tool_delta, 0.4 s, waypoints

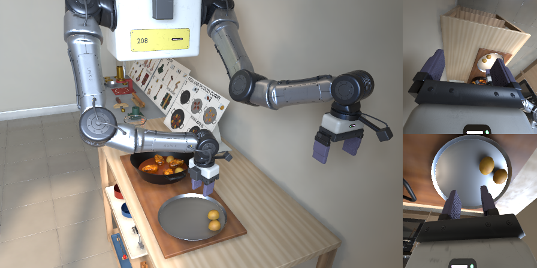R 35 662 911, -1 100 1, 71 1 -70, 42. L 361 399 724, 1 100 0, -90 1 -44, 94. Base. Camera 786, 2 45 89, 100 -5 0

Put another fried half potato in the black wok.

R466578522499500511500 L500500500 B500500500
